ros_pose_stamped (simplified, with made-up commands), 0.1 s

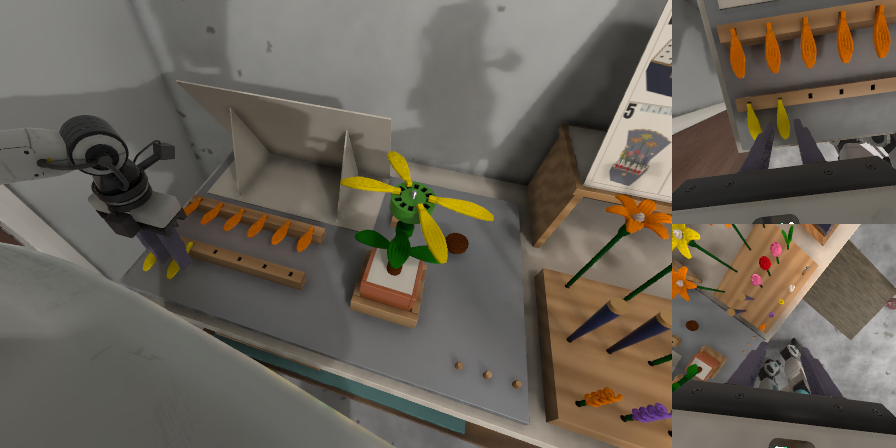R 335 -300 1103, 0 0 -100, -77 -64 0, 63. L 285 468 825, -1 -1 -100, 18 -98 1, 37. Base. Head 28 50. Camera 137 36 1332, 56 30 -77, 47 -88 0
right_pose: {position: {x: 0.3350, y: -0.3003, z: 1.1028}, orientation: {x: 0.906, y: -0.424, z: -0.001, w: 0.000}}
right_gripper: {position: 0.0631}
left_pose: {position: {x: 0.2847, y: 0.4685, z: 0.8251}, orientation: {x: 0.996, y: 0.093, z: -0.004, w: 0.003}}
left_gripper: {position: 0.0374}
base: {forward: 0.0000, left: 0.0000, turn_left: 0.000}
head: {pan: 0.495, tilt: 0.878}

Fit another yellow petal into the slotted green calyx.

left_pose: {position: {x: 0.2846, y: 0.4684, z: 0.8151}, orientation: {x: 0.996, y: 0.093, z: 0.000, w: 0.001}}
